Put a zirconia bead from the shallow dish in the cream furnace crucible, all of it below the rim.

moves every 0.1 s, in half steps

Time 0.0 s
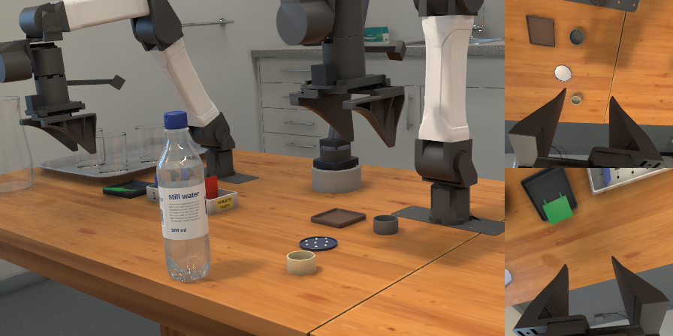C512 R415553579500600499567499426075 L540541493500600500568500427075

L500500500500500500460
L492506505500498500460
L479516511500498500460
L462532519500494500464
L446546527500492500500
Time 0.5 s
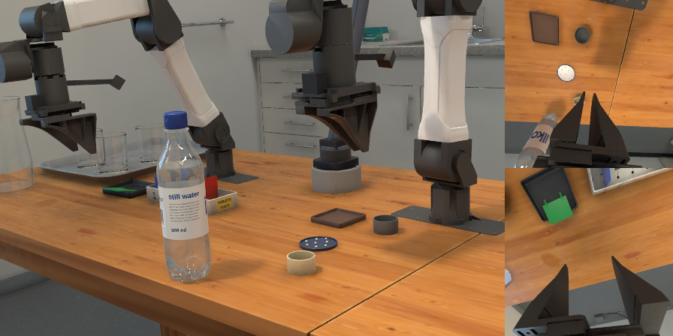C512 R415553579500600499567499426075 L535545496500600500569500428014

L441560530500492500500
L440570529498492501500
L446578527499490503500
L454580524501490502500
L463580521500490500500
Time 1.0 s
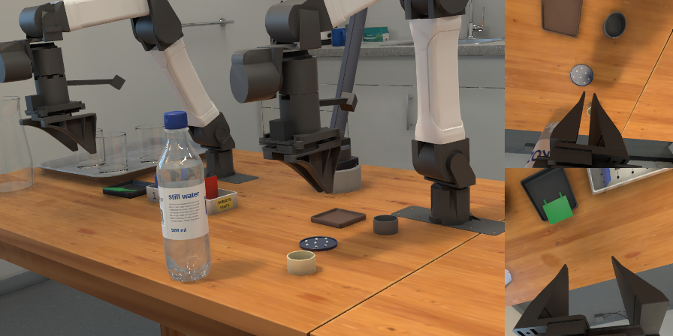C512 R415553579500600499567499426075 L523562502498600500574501433014

L474574514500492500500
L484564508500494500500
L492554505500494500500
L495540503
L497530502
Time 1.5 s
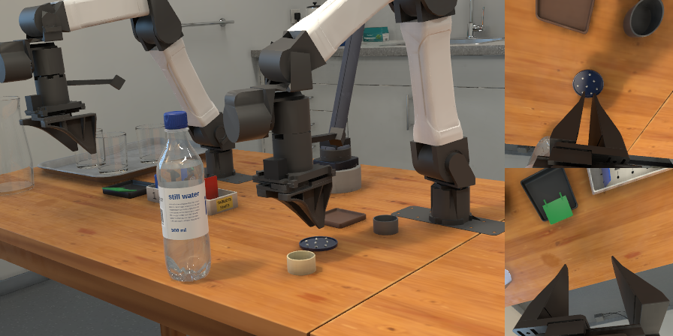C512 R415553579500600499567499426075 L520575504498600500577501436014

L498520501500498500500
L499512503
L498506501
L500504500
hold
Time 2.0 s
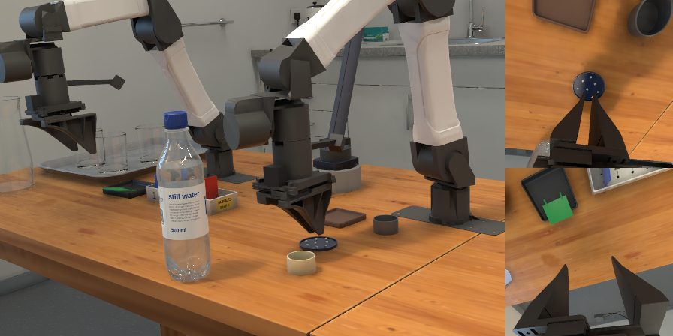C512 R415553579500600499567499426075 L520577504498600500577501436014

hold
hold
L498506501
L497512499
L497516499
L497516502
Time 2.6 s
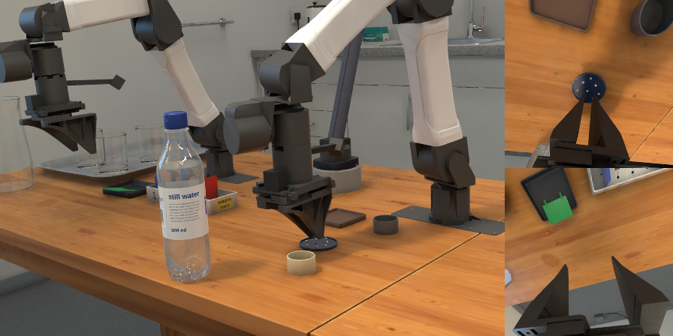C512 R415553579500600499567499426075 L519578504498600500577501436014

L498512501
L498508501
hold
hold
hold
L498508501
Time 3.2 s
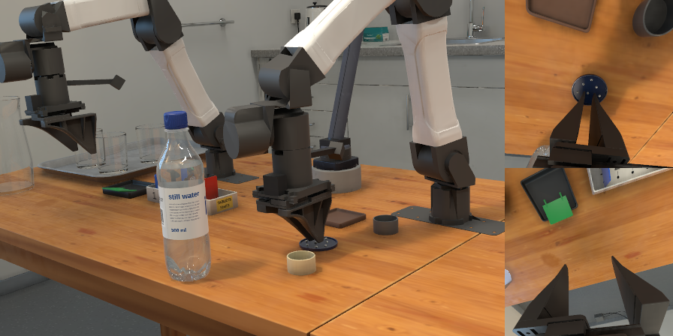C512 R415553579500600499567499426075 L519580504498600500577501436014

L498512504
L498514504
L498512501
hold
L498508501500498500486
hold
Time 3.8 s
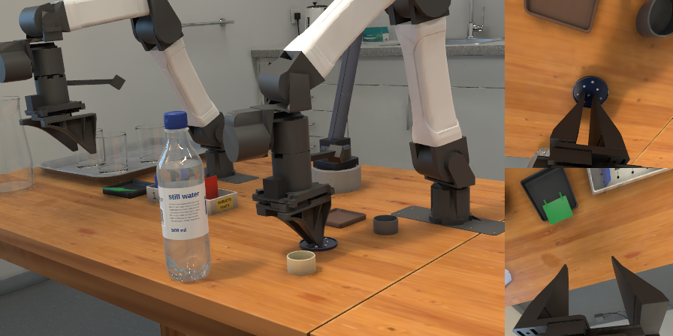C512 R415553579500600499567499426075 L519581505498600500577502437007

hold
L501508497
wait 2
L500496496498500501500
L497482492497500502500
L494462480491500508500
L486444464484500515500
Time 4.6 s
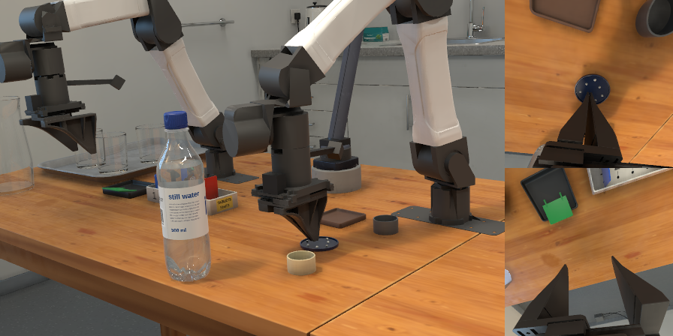C512 R415553579500600499567499426075 L519578503496600499578502437002

L484440441479502518500
L480446423477502519500
L481464417479502518500
L481482422481500519500
L484498434484500515500
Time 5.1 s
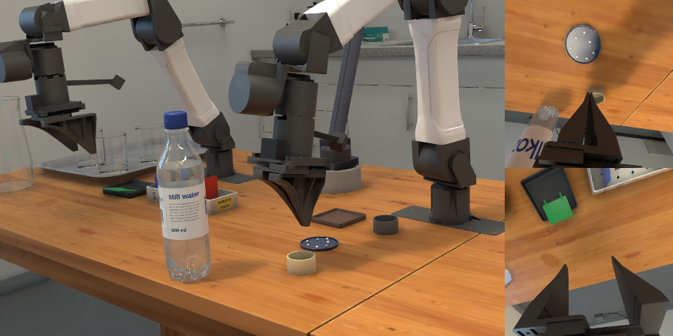C512 R415553579500600499567499426075 L514568487481597483577504436002

L486508448487500513500
L491514463489502509500
L495514477492502505500
L498512485
hold
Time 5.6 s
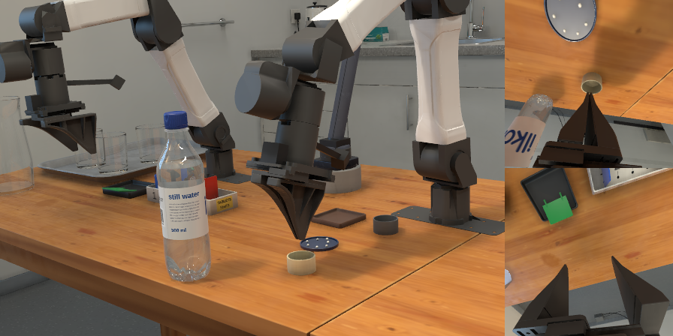C512 R415553579500600499567499426075 L512571479474593476576504436002

L500504496498500501500
hold
L501502497
hold
L501502497
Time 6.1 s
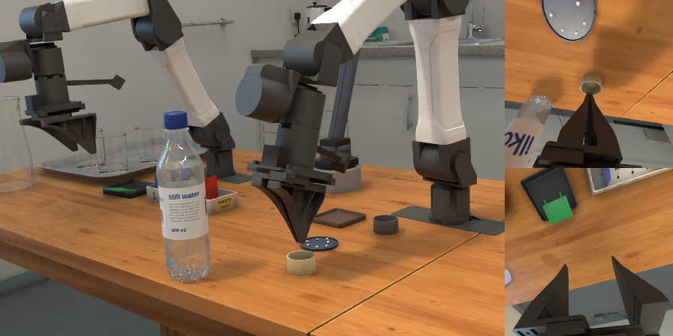C512 R415553579500600499567499426075 L512571479474593475577504436002

L500512493
L501522490
L499534491
L498538494
L498536497
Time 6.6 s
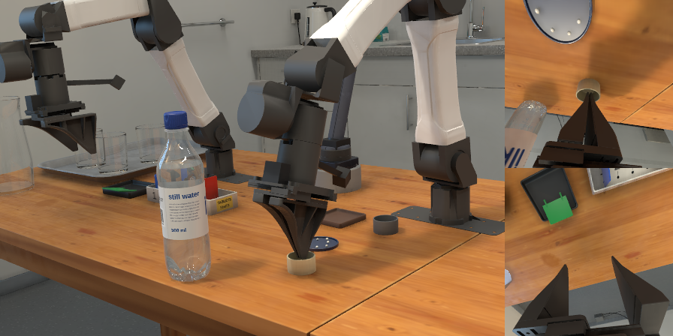C512 R415553579500600499567499426075 L512577478474593475577504436002

L499528498
L500518500
hold
hold
L500502500500502500510
